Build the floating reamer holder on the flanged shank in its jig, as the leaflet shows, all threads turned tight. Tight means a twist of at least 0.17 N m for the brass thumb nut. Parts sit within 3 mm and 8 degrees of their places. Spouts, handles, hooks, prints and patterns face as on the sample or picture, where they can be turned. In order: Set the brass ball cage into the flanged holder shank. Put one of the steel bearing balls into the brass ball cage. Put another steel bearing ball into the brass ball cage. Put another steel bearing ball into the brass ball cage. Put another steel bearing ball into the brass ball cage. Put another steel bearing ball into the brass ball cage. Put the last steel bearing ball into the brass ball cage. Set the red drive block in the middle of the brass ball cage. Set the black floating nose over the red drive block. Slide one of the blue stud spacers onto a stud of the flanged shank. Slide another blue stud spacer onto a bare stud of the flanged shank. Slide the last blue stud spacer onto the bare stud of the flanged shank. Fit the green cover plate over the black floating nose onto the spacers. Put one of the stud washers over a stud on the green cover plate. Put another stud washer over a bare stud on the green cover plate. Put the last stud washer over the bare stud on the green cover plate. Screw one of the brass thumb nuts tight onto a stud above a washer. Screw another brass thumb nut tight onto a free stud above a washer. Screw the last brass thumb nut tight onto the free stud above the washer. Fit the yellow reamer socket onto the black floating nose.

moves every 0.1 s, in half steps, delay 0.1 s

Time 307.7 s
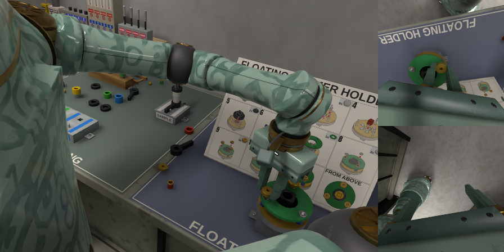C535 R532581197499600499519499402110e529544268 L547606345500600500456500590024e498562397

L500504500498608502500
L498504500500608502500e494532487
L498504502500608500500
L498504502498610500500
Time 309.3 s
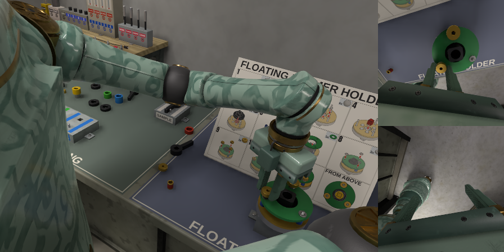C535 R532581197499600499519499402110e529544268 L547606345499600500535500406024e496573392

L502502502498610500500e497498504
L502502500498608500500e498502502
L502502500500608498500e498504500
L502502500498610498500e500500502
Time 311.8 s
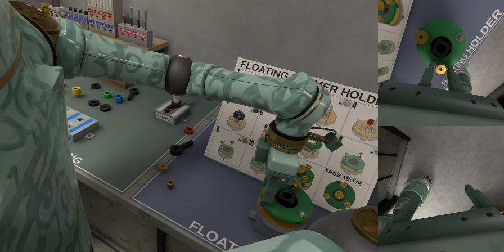C535 R532581197499600499519499402110e529544268 L547607346500600500494500400031e497566396

L500498500500396500500
L498500500500396500500
L498498500500396500500
L498498500500396500500
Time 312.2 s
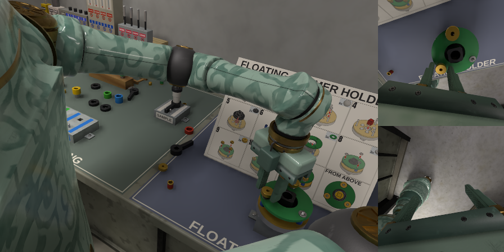C535 R532581197499600499519499402110e529544268 L547607346500600500559500419031e498562397

L498498500500396500500
L500498500500396500500e501482504
L500498500500396500500
L498500500500396500500
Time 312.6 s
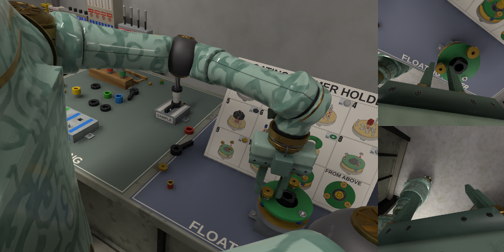C535 R532581197499600499519499402110e529544268 L547607346500600500600500495031e499556399

L498498500500396500500
L500498500500396500500
L500498500502396500500
L498498500500396500500
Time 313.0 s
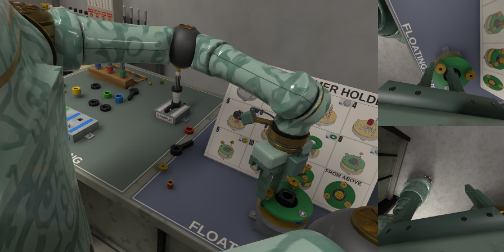C535 R532581197499600499519499402110e529544268 L547607346500600500574500567031e499550400

L498498498500396500500
L498498500500396500500
L500498500500396500500
L500498500500396500500
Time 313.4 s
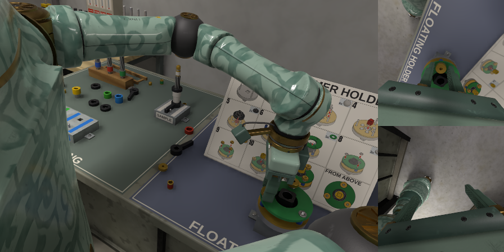C535 R532581197499600499519499402110e529544268 L547607346500600500505500600031e500544400

L498498500500396500500
L498498500500398500500
L498500500500400500500
L500500500500414500500
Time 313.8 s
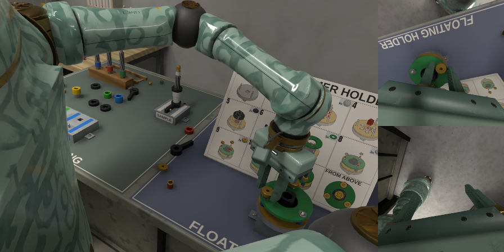C535 R532581197499600499519499402110e529544268 L547607345500600500433500574031e500538399

L500498500500434500500
L498498500500462500500
hold
hold
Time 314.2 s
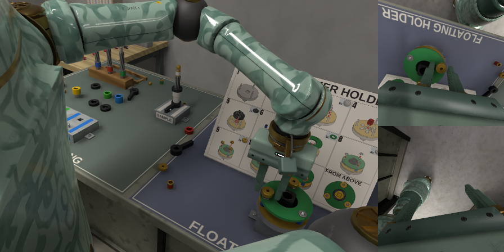C535 R532581197499600499519499402110e529544268 L547607345500600500413500549031e500535398

L500500500500502500469
hold
hold
hold
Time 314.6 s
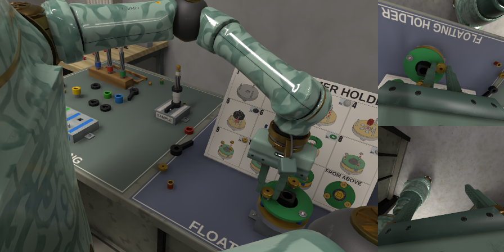C535 R532581197499600499519499402110e529544268 L547607345499600500413500550024e500536398

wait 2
L500498500500526498500e499516504
L500498500500556498500
L500498500500582500500
L500498500500600500500
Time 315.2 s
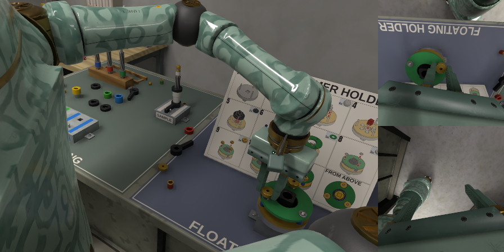C535 R532581197499600499519499402110e529544268 L547607345500600501438500578023e500539399

L500498500498606500500
L500500500498608500500
L500500500500608500500
L500500500500608500500
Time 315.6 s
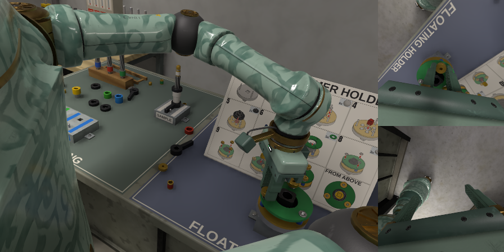C535 R532581197499600499519499402110e529544268 L547607345500600500514500599023e500545400

L500500500500608500500
L500500500500608500500
L500500500500608500500
L500500500500608500500
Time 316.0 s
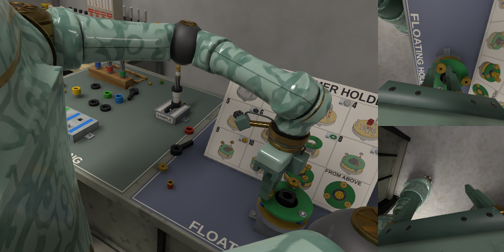C535 R532581197499600499519499402110e529544268 L547607345500600500582500557023e499551400

L500500500500608500500
L500500500500608500500
L500500500500608500500
L498500500498608500500e494532497
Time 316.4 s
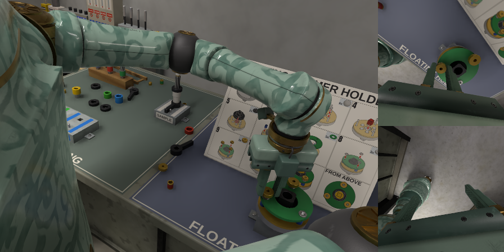C535 R532581197499600499519499402110e529544268 L547607345500600501598500479023e499556399

L498500500498608500500
L500500500500608500500
L500500500500608500500
L500500500500608500500e495530489
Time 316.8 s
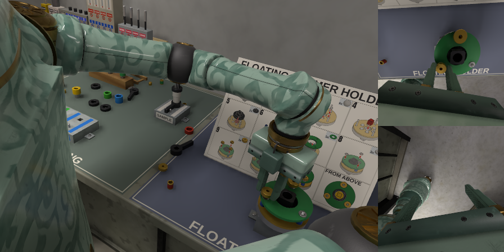C535 R532581197499600499519499402110e529544268 L547607345500600500552500415023e498562398

L498500500500608500500
L498500500500608500500
L498500500500608500500
L498500500500608500500e496530485
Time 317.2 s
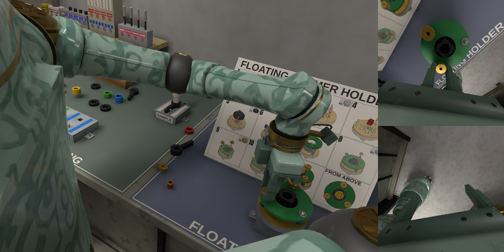C535 R532581197499600499519499402110e529544268 L547607345500600500473500404023e497567395

L498500500500608500500
L498500500498608502500
L498500500498606502500
L498500500498604500500e495530481
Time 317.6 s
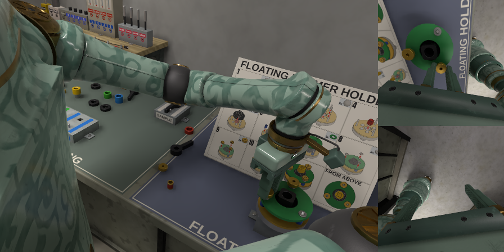C535 R532581197499600499519499402110e529544268 L547607346500600500412500453023e496573392

L498500500500590500500
L498500500500570500510
L498500500500540500508
hold
